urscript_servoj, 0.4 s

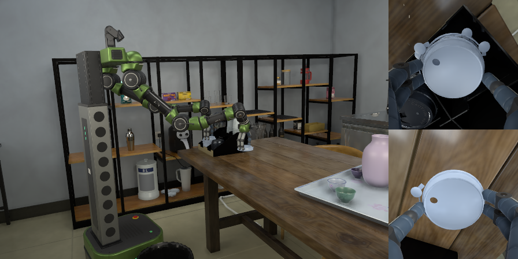R joints 41 40 67 34 -84 125, 609 -600 864, 0 0 -100, -95 -30 0, 78, tips 0 -48 146, 12 47 147, -12 47 147. L joints -42 55 39 -38 -82 -105, 640 -198 863, 0 0 -100, 85 52 0, 82, tips 0 50 146, 12 -50 147, -12 -48 147. Torso joints 549. Base. Camera -601 -1863 1276, 55 82 -17, 83 -56 -5
servoj([0.7159, 0.6934, 1.1718, 0.5851, -1.4702, 2.1755]) # right
rq_move(97) # right
set_thumb([0.000, -0.048, 0.146]) # right
set_index([0.012, 0.047, 0.147]) # right
set_middle([-0.012, 0.047, 0.147]) # right
servoj([-0.7384, 0.9562, 0.6748, -0.6700, -1.4343, -1.8264]) # left
rq_move(90) # left
set_thumb([0.000, 0.050, 0.146]) # left
set_index([0.012, -0.050, 0.147]) # left
set_middle([-0.012, -0.048, 0.147]) # left
set_torso([0.549])
set_base([0.000, 0.000, 0.0000])

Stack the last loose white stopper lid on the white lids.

servoj([0.5680, 0.5801, 1.4815, 0.5627, -1.6121, 2.3326]) # right
rq_move(127) # right
set_thumb([0.000, -0.038, 0.145]) # right
set_index([0.012, 0.039, 0.147]) # right
set_middle([-0.012, 0.039, 0.147]) # right
servoj([-0.7361, 0.8367, 1.0306, -0.6416, -1.5720, -2.0360]) # left
rq_move(44) # left
set_thumb([0.000, 0.061, 0.146]) # left
set_index([0.012, -0.060, 0.147]) # left
set_middle([-0.012, -0.060, 0.147]) # left
